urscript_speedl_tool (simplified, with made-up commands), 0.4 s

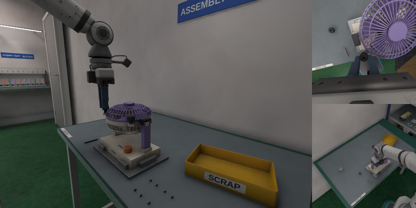R -178 106 516, 0 100 -1, 54 -1 -84, 21. Base. Camera 275, 0 19 98, 100 -1 0

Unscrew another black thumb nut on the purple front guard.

speedl(in_tool([0.006, -0.010, -0.002, 0.00, -0.01, 2.22]), a=5)
rq_move(172)
set_base([0.000, 0.000, 0.000])
